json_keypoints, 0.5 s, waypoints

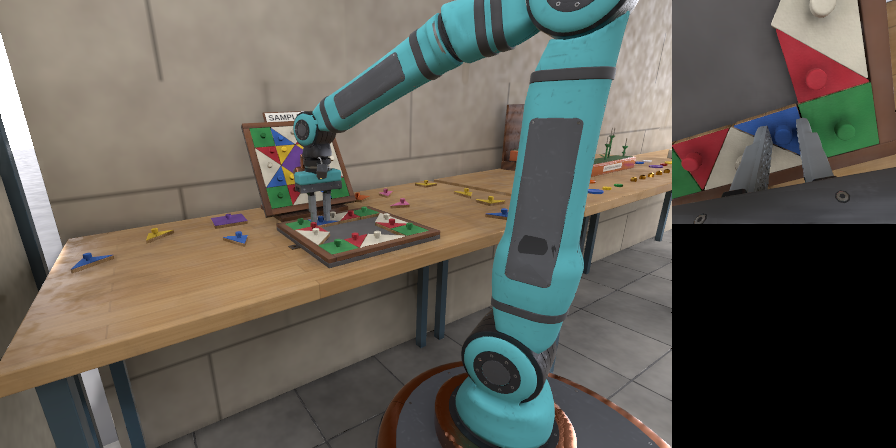R 535 80 34, 0 0 -100, 27 96 0, 25. Camera -183 603 286, 75 -60 -29, -63 -77 -4
{"arm": {"points": [535.6, 80.6, 153.8, 529.0, 58.8, 33.9, 541.2, 102.0, 33.7]}}

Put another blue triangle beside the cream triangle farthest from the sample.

{"arm": {"points": [541.4, 101.3, 195.5, 534.8, 79.4, 75.6, 548.0, 122.4, 75.4]}}
